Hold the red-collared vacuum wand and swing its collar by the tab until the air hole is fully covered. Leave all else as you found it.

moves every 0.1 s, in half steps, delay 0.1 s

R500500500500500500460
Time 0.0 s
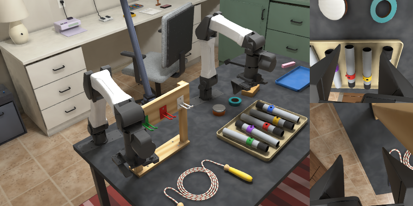C532 R464693447499600501586501550075 L585691559499600500586501551075

R490494491496498500460 L502498490497498497500
R474484474489496496460 L507496475491498493500
R466460447476488491474 L512498462484494489500
R470430419461482486500 L512502453479492487500
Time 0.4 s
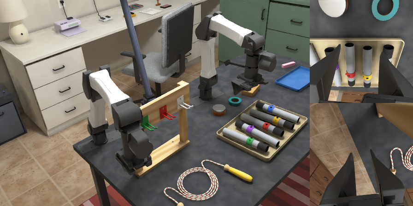C532 R460691443501600495585502553018 L586692556502600497585500553075

R485408400451476487500 L515504450478492485500
R502400394449472487500 L516506452479492483500
R521394402450466489500 L516510456480490485500
R536390412450460491500 L515514459480490485500
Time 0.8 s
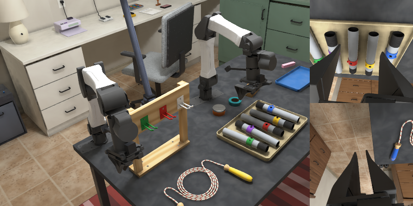C532 R461673424514593466573514567018 L590693546513598483582499558075

R549398427452456495500 L514516461480492485500
R567412447454450500500 L512518462479492483500
R583418471457444506500 L511520465480490485500
R595418494457442508500 L511520469481492486500
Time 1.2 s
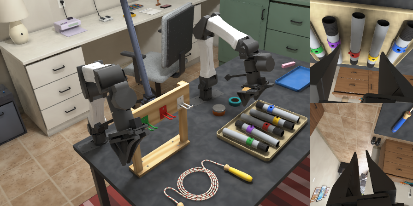C532 R471654414529579446550536579018 L592697539524593472578499562075

R594430511462444512500 L509516476484494487500
R585454524470450515500 L506512484487494490500
R567464530476460515500 L502508490
R550464531478470510500 L500504496497498497500
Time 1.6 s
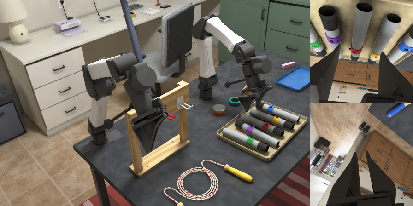C532 R486646416540572443520553582018 L594699535530589465576500565075

R533470525485480505500
R513478514490490502500
hold
R501486502
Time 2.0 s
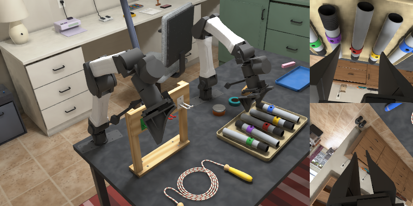C532 R492644420544570443508560580018 L594699535530589465576500565075

hold
L498500501499500498479
L500512496
L504528489502498499500
L508544483
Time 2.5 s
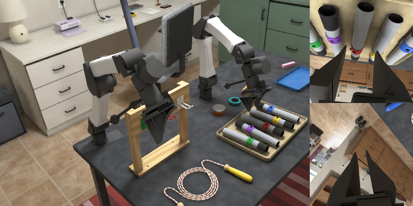C532 R492644420544570443508560580018 L594701534531588465576500565054

L508558483503496501500
L504564489501496502500
L500562496
L497548499
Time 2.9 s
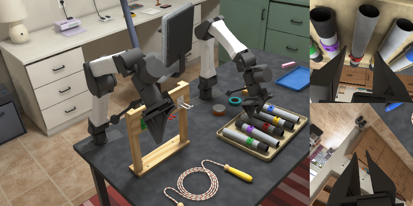C532 R492644420544570443508560580018 L595709531531589465575500566054

L496536502
L497524503
L497516503502498499500
hold
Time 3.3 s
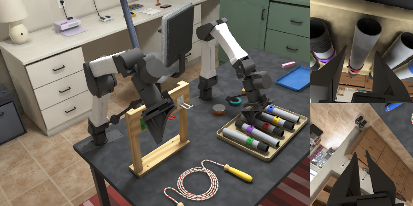C532 R492644420544570443508560580018 L595715531531588465575500567054

hold
L499508503501500502460
L499508503501500502460
L496508502502500499460
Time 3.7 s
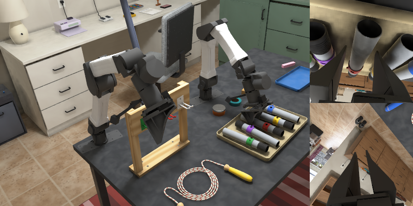C532 R492644420544570443508560580018 L595716531531588465574500567036

L497508503502500499469
hold
L497508503
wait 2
R520476522492490497500 L501484502500500500500
R543466544488478497500 L502460499499502498500
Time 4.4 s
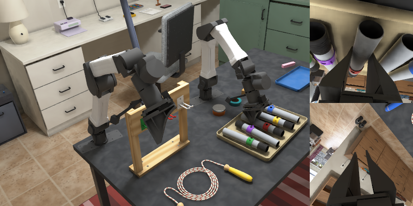C532 R492644420544570443508560580018 L595716531532588465574500567031

R565452570481466495500 L500432500499508494500
R576444585475462493500 L503412497499516487500
R582442593473460492500 L502412499498526481500
R584442599472460490500 L500422504500536476500
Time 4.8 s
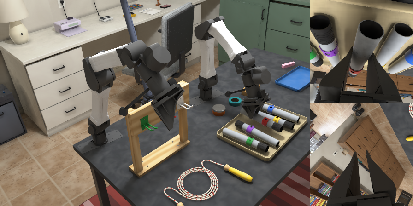C532 R505636434558562447493569572018 L595705532532588465579496562031

R583446601472462486500 L497434512504540474500
R583448606472464481500 L496436515506542473500
R580450609472464480500 L495434518505542476500
R578452610473466477500 L494432520503542477500
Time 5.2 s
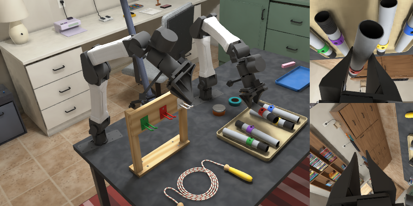C532 R521628451574549454484580558018 L594695535535585460589483541031

R577454617474466474500 L492432523503542477500
R576458620478468475500 L493432525502542475500
R576468620479470476500 L494432531502540475500
R580476620482470477500 L494432535502540475500
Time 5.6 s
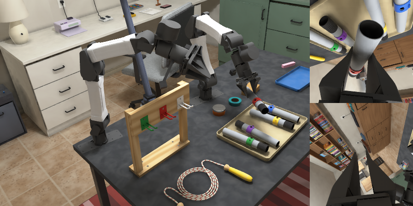C532 R537621473589530466485590541018 L592684540535582454594468515031

R579472618483470477500 L491432539503540477500
R581464617485472476500 L490434542505540476500
R586478622482470479500 L487434545505540476500
R586498628480468480500 L485434546505540476500
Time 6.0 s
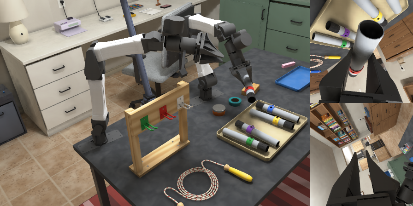C532 R554614499598510485495596528018 L590672549534578448587452484031

R571510633474468474500 L485438546503538477500
R550518635468468466500 L487444540502534480500
R522544632466470462500 L488456533502526484500
R502574621470476465500 L492466521500518489500
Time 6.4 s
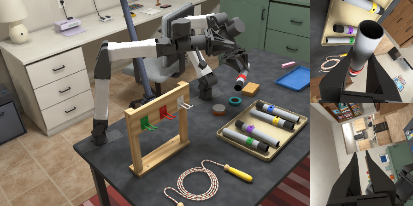C532 R565615524599489506510599510018 L587662558531576443573443463031

R488608594476484475500 L494478511499510494500
R487626571484490483500
R485632552491494493500
R487632540496496500500
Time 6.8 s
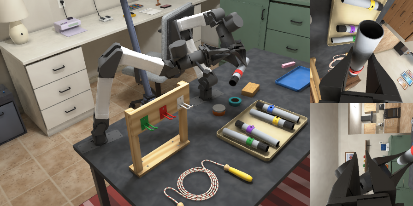C532 R563635541595475517525597498018 L587660560530576443569441458031

R488626532500496504500
R491616524503498507500
R492594517503500507500
R496570511503500507500
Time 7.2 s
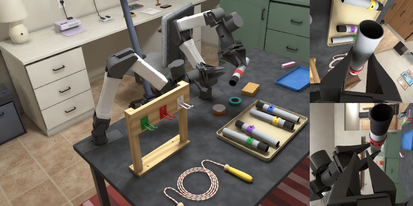C532 R561654546595477519524597498018 L587660560530576443569441458031

R497544503
hold
hold
hold
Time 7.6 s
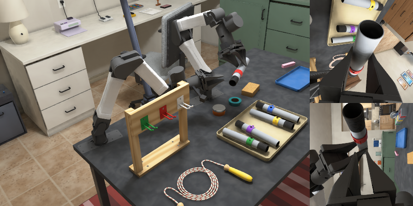C532 R561662546596479519521598500018 L587660560530576443569441458031

R510506509503500501500
R523498514
R537492519505500502500
R542490521507498501500
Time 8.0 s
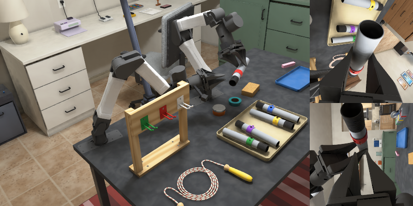C532 R564661548596479519521598501018 L587660560530576443569441458031

R537494519507498501500
R527500512
R517506510
hold
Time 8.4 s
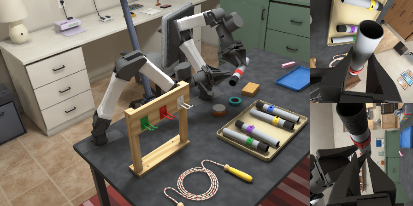C532 R569659550596478519522598504018 L587660560530576443569441458031

hold
hold
R512510497
R518510490501498502500
R518510492
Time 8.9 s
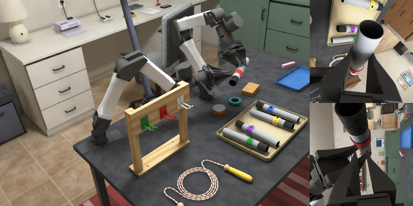C532 R570659550596478519522597504018 L587660560530576443569441458031

R518512490
hold
hold
R507508497
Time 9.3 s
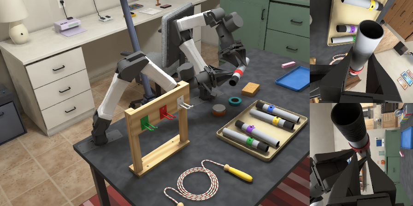C532 R572659548595478520522597504018 L587660560530576443569441458031

hold
R507508497499500503482
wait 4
R506508498
hold
hold
R505496496507498512500
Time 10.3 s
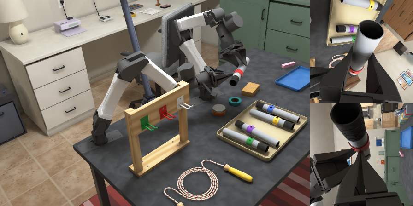C532 R572659549595478520522597504002 L587659560531576443569441459031

R502486495514496522500
R499482494519494533500
R499482494520494537500
R499480494521494539500
